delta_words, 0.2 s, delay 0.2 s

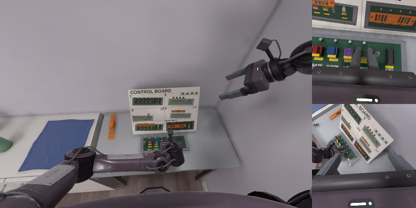R 272 316 351, -54 76 35, 50 -4 86, 110. L 75 698 296, -4 76 64, 100 -1 6, 13. Base. Camera 746, 0 77 64, 100 0 0

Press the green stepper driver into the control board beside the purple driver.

R right 0 tipaway 0 L left 1 down 2 away 2 tipaway 0 close 13 B500500500
